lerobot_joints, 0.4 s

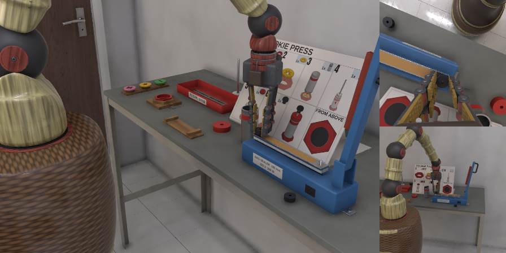R joints 13 19 34 87 0 40 139, 593 -126 925, 0 0 -100, -47 88 0, 25. Torso joints 252. Base. Camera -62 -942 1385, 43 81 -40, 87 -49 -3
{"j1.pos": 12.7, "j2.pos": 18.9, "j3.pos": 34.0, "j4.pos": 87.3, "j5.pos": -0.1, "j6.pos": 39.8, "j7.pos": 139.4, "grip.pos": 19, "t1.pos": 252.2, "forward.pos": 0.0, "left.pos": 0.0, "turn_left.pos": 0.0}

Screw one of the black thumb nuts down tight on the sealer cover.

{"j1.pos": 12.8, "j2.pos": 18.6, "j3.pos": 34.2, "j4.pos": 87.5, "j5.pos": 0.2, "j6.pos": 39.1, "j7.pos": 162.0, "grip.pos": 30, "t1.pos": 252.2, "forward.pos": 0.1, "left.pos": 0.0, "turn_left.pos": 0.0}
